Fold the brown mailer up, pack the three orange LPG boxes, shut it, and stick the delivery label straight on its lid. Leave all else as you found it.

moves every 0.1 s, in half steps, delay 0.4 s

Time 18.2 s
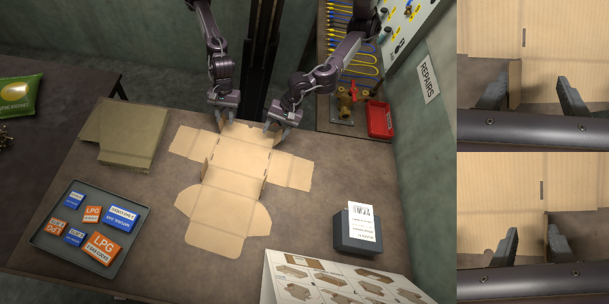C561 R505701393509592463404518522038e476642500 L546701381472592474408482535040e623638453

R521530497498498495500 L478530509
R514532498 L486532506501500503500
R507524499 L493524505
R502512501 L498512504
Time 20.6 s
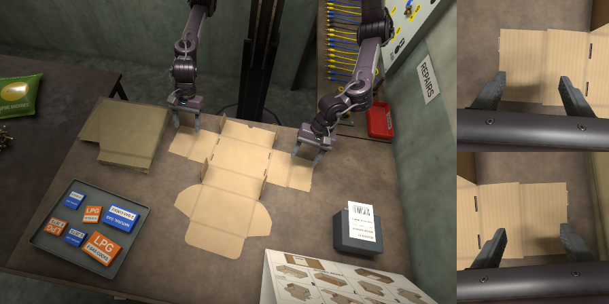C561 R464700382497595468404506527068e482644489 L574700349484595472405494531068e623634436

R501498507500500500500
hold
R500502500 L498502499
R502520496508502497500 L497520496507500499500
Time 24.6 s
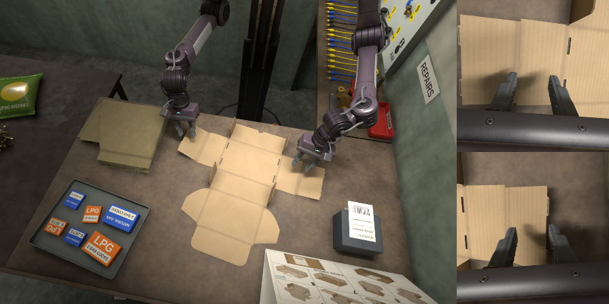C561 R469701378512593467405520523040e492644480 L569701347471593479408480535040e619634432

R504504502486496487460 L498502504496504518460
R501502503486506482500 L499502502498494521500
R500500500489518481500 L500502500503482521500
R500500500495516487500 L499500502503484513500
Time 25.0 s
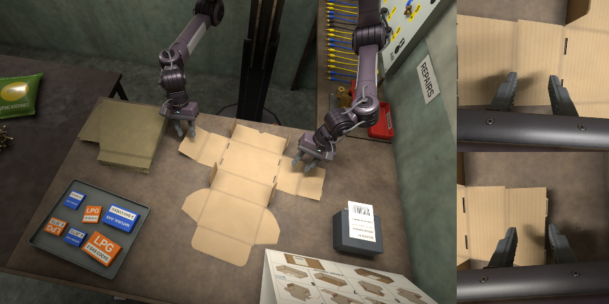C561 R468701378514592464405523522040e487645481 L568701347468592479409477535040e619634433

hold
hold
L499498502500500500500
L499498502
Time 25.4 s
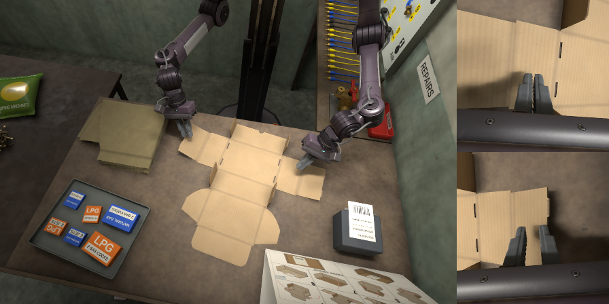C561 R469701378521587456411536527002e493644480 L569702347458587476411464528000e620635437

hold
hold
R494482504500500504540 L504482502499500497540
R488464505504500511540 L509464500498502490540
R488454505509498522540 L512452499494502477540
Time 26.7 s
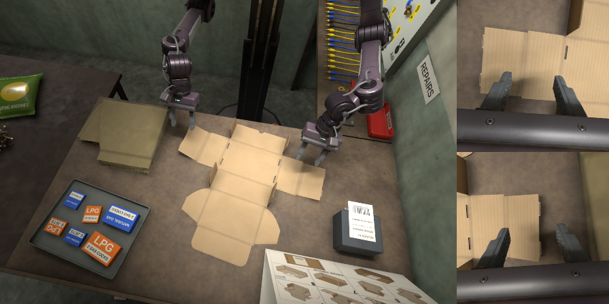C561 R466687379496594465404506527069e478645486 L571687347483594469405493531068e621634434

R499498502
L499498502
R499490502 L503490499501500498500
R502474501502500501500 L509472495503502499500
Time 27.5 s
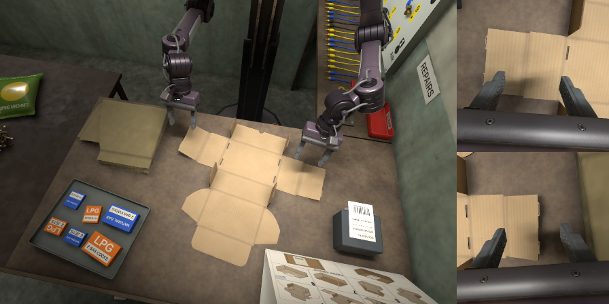C561 R466684379496594466404506528069e480645485 L573684345484594471405494532070e620633432

R501572503 L529572481508502497500
R496572507 L510580498
R496560507 L500572504
R498544504 L500556504
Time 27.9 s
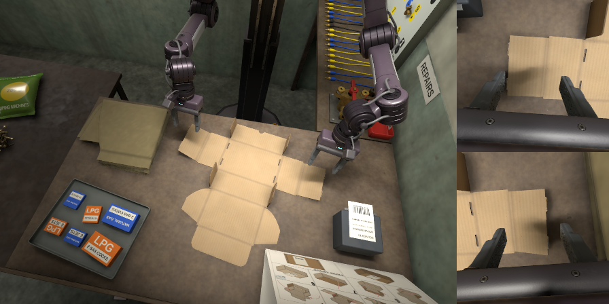C561 R470691377498597477406506533069e481645478 L583688337485597480406493535070e620628422

R500526500 L499534502
hold
R501500503
hold
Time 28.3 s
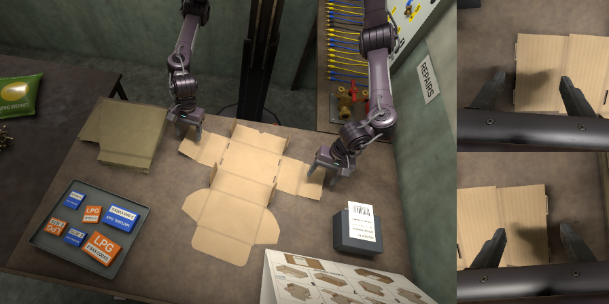C561 R470704378498597477406506533069e474644480 L585704336486597481407493535070e619628422

hold
hold
R500520500506500496500 L499520502508500497500
R503538499514500494500 L496538503513500495500
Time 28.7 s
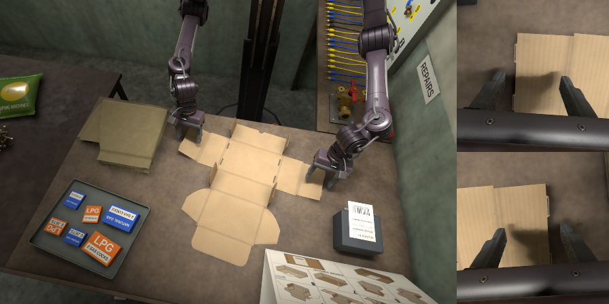C561 R470706378498597476406506533069e474644480 L585706336486597481407493535070e619629423

R504534497 L492534503509500495500
R504522500 L494522504
R508510502500500500500 L489508508
R513504502 L486502511
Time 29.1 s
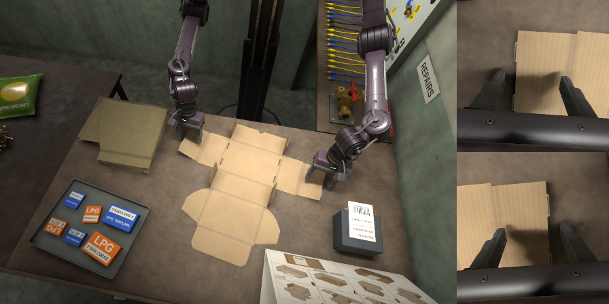C561 R470710378500598482406506533069e475644476 L585710336488598486406493534070e615627419

R516502499 L484502510
R513502497 L488500507
R508500497503500504500 L490500506499500497500
R505498498503500508500 L493498505498500495500
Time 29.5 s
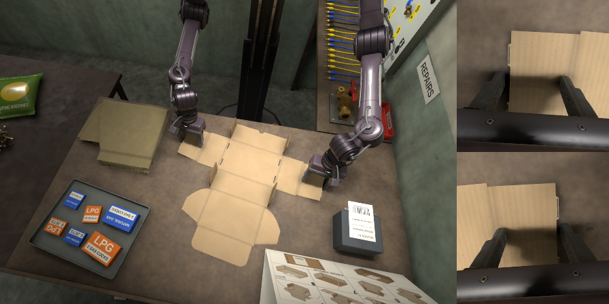C561 R472713377501598483406506533069e475644475 L583713337489599487406494534071e614628418

R504494500504502511500 L491494505496498489500
R504492500503502513500 L492492503495498487500
R505484498502500510500 L491482505497500492500
R508472497500500504500 L490472506497500496500
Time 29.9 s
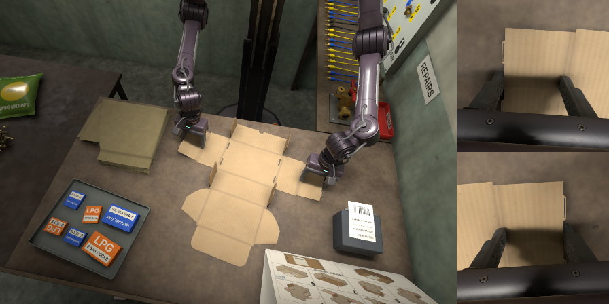C561 R473713376495599485406501534070e473644474 L582713337494599486406499534071e613628419

R513466495503502508500 L485466508495498491500
R518466495505502516500 L482464509495498484500
R521466493508504524500 L476466508493496479500
R517474493509504522500 L479474507491496478500
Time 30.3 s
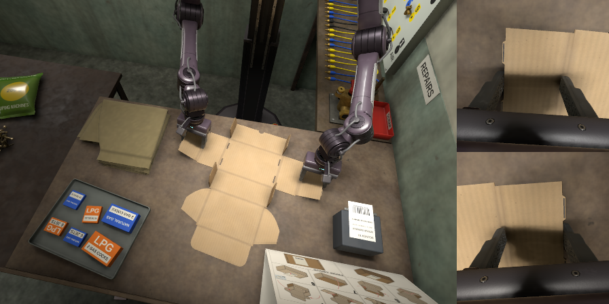C561 R474709376489599487406494535070e470643472 L581709337500599483406506533071e614629421

R479498507501500503500 L513498495497500496500
R445524522494498481500 L552524485506502519500
R458546522489496472500 L545542491511504528500
R494552508487494471500 L510550503510506529500
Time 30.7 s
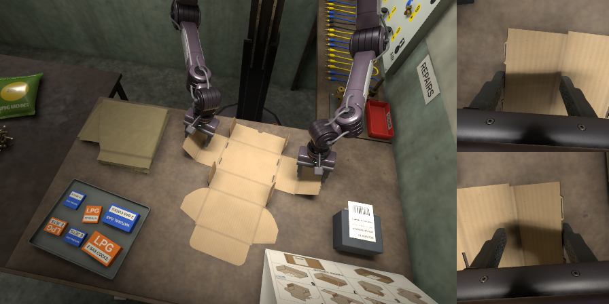C561 R477703374474596493409478536070e466641465 L577703338516596478407522530070e612630421

R517534497490496475500 L483534507507504526500
R524508492492498480500 L475508510506502519500
R521484494496498489500 L480482510504502511500
R515466496 L483464507
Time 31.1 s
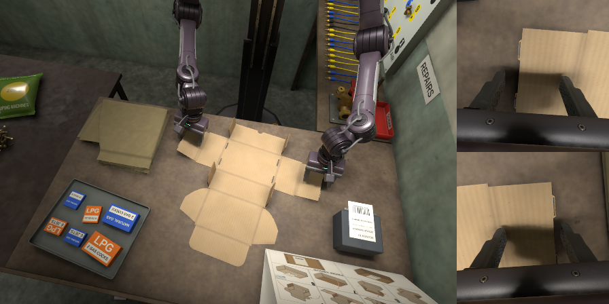C561 R471711377491599486406496534069e471643474 L584711337498599484406503533070e614628419

R521460494 L480460510
R522464495497498496491 L476464513500502504491
R522464495488496492500 L474464512497504512500
R518466495480496490470e516502521 L477466511492504521469
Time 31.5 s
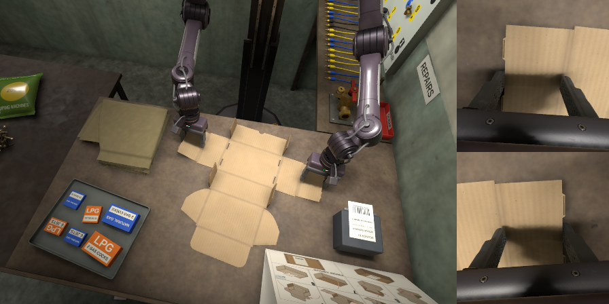C561 R473709376500599484406506534070e476644475 L581709337490599487406494534071e614628419

R509478500477496489500 L488478510490504524500
R505494503478494487460 L494492508489506526460
R504502502478494487500 L496500505492506525473
R501504498480496486470 L495504502495504524469
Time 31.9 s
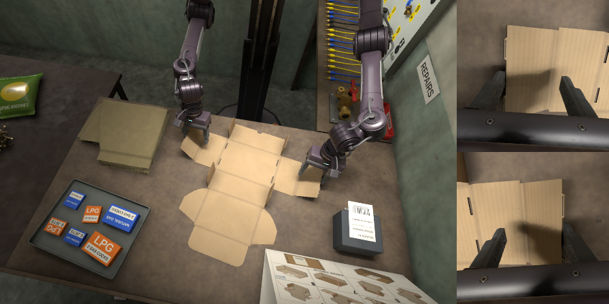C561 R477701375504597476406512531059e480645478 L578701339482597484407488536060e616630423

R501504498485508481500 L495504502499492524500
R503502499490518480500 L499506502506482521500
R500500500495514488500 L504512502505486509500
hold
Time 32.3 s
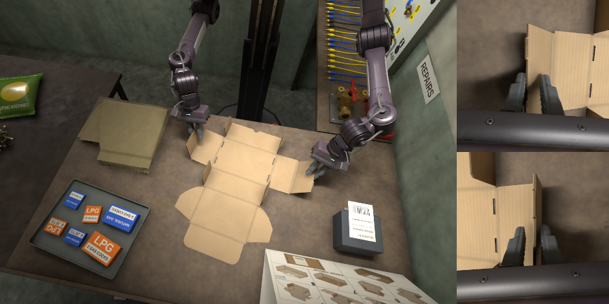C561 R478701375516590459407528525004e485645483 L576700339460589479413471540005e619631427

L502512501499496497500
hold
R502496496496500503507 L501508503498496495507
R504486495497500505500 L498498504497496492500
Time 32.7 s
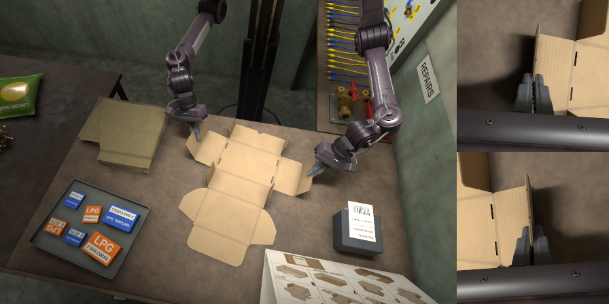C561 R478702375520588456413536533002e490644483 L576700339455587479413463533002e619631428

R509472495498500508500 L496486505496496489500
R516456495501500516500 L488464507493498483500
R527440491506498523500 L473444514492500476500
R542436487507498526500 L455436520493500474507
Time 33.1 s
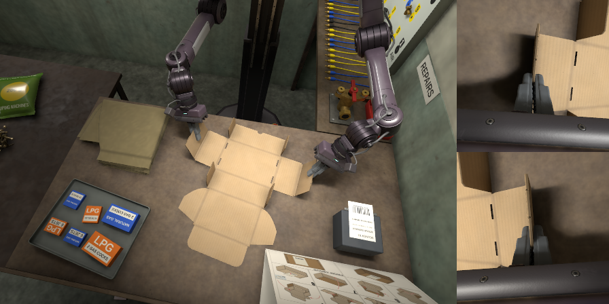C561 R478701375518588457412534533002e490644483 L576700339457587478412465532002e619632428

R556438481506498528500 L439438524491500473500
R570448476508498529507 L428448525490500471500
R569462478509498527500 L428460525491500473500
R536482491504498511500 L463478513497500487500
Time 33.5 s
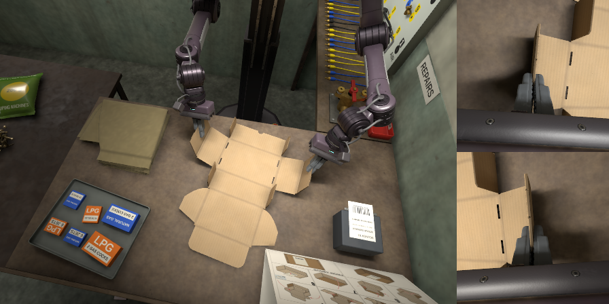C561 R486688372501592462407515534002e480645483 L569688342474592471407485533002e619634432

R497498505496498494500 L502496501504500506500
R476510517491498482500 L528508494507500517500
R466514519490500480500 L538514492507498521500
R461518516490500480500 L541518489507498521500
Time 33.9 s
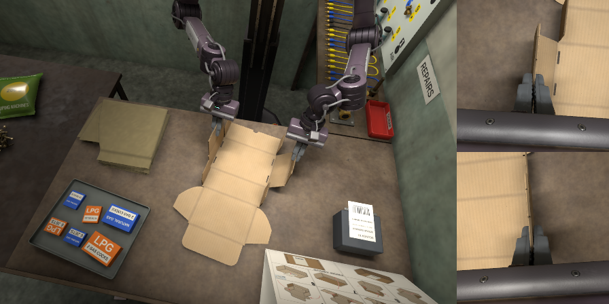C561 R495682367489594467406501534002e468642469 L559682345487593467406499534002e613635430

R461520512491500482500 L537518487506498519500
R475514510495500488500 L522510491504498511500
hold
L499498502
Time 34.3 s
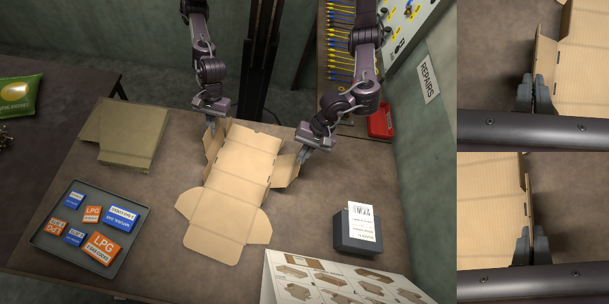C561 R488685371503592461407518533002e478645481 L567685343472592472408482534002e616634431

hold
hold
hold
hold
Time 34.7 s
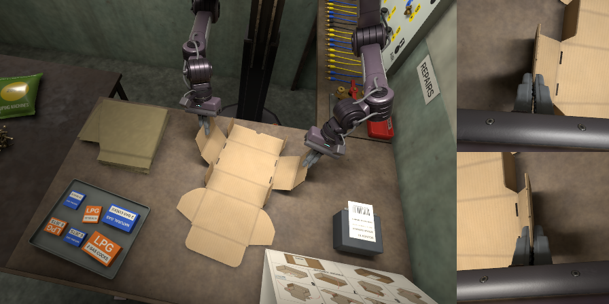C561 R486687372506591460408521533002e484645484 L569686342469591473408479533002e617634431

hold
R501498503
hold
L499498502500498500500
hold
R499498502500500500515 L499498502500500500516
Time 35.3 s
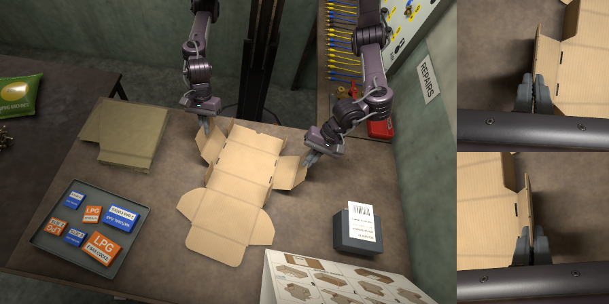C561 R486686372506591460408521533002e484645484 L569686342469591473408479533002e618634431

hold
hold
L498498504
hold
hold
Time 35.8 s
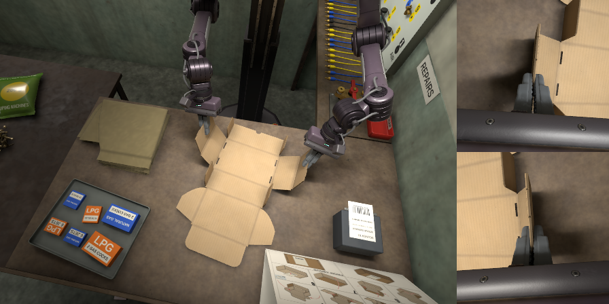C561 R486686372506591460408521533002e484645483 L569686342469591473408479534003e617634431

R496490505499500502507 L497484501500500500509
R488472505 L492460498499500497500
R488454510500502504511 L475446506495502493522
R493444519503502508500 L449446522489502490500
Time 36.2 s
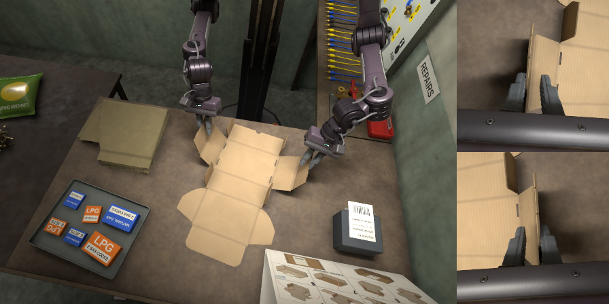C561 R486686372506591460408521533017e484645484 L569686342469591473408479533018e617634431

R511456532502502510500 L427464540485500490531
R544486546501502512500 L409486553482500491500
R566512557501500512500 L404508560483498489528
R571520559501500512500 L405524558486498488500
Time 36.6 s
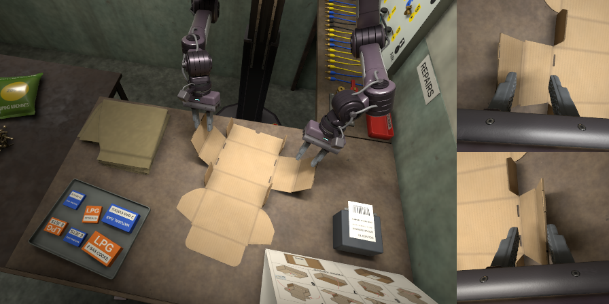C561 R485676374501592461407516534035e483645484 L561676344474591468407486535056e615634429

R573522556501500512500 L423554543495500488508
R569530554501500512500 L455590520510500489500
R558544544502500510500 L479610503520500490500
R541560529501500507500 L487614498525502490500e446496465
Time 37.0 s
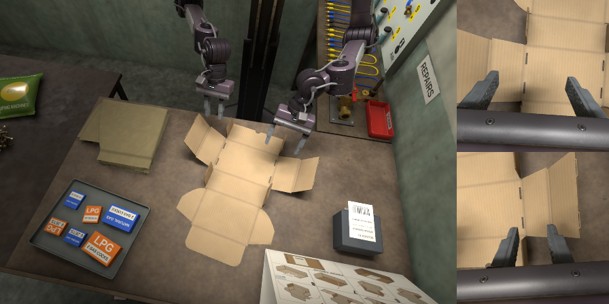C561 R499678387492592461407507535035e462642487 L540679357482589457406498535095e614637436

R522560518 L494596499524502492500e446494465
R509548509500500500500 L497570501519500494500
R504530506 L496542503511500496497
L499516502
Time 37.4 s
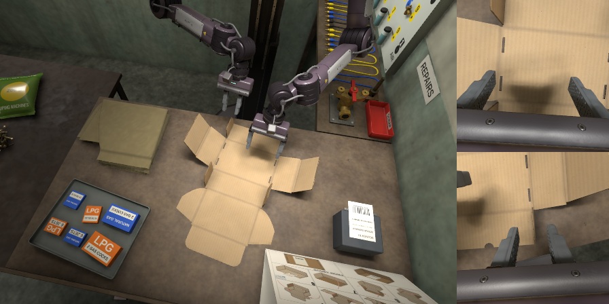C561 R509687394486591462407500536035e448636474 L535700357489595470406500535095e607636430

hold
R502500501
R502500501
hold
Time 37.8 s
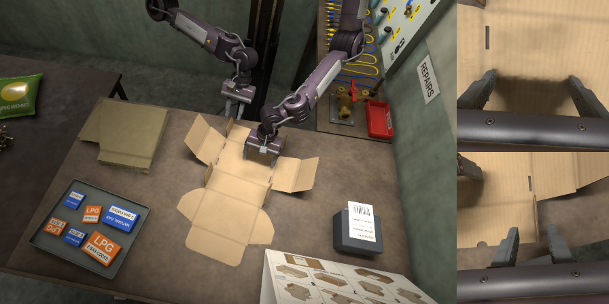C561 R510695396486591462407500536035e447635472 L534711357492597479406500535093e600636426

hold
R497514501500500500497 L497506501
R496530500 L496514500
R497532501 L497520501
R500528500 L500526500500498500500
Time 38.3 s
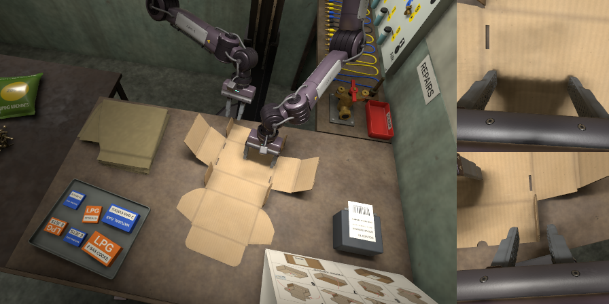C561 R510695395486591462407500536035e447635472 L534711357492597479406500535092e600635426

R500518500500498500497 L501528503
hold
R498500495500500500497
hold
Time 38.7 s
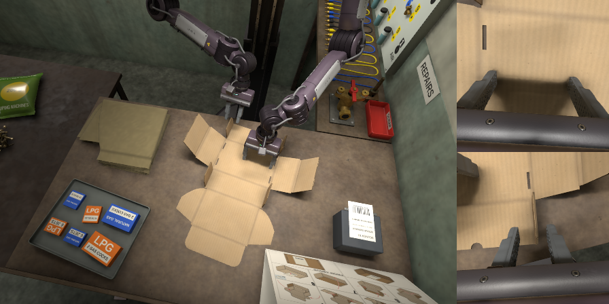C561 R510701396486591462407500536032e448635471 L534713357492597478407500535092e599635425

R501500498500500500497
R500500500
R498500499501500498497 L501528503
hold
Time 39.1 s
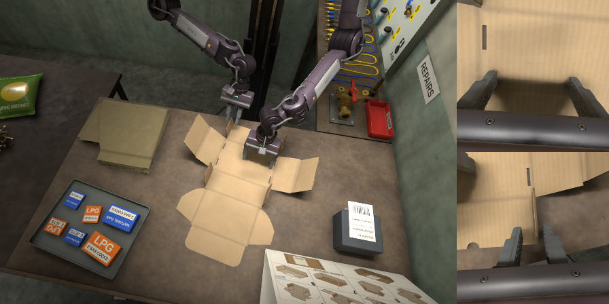C561 R510702395486591461406500535026e448635471 L534713357492597479407500535092e599635425

R499500497500500500497
hold
R499500497502500501497
hold
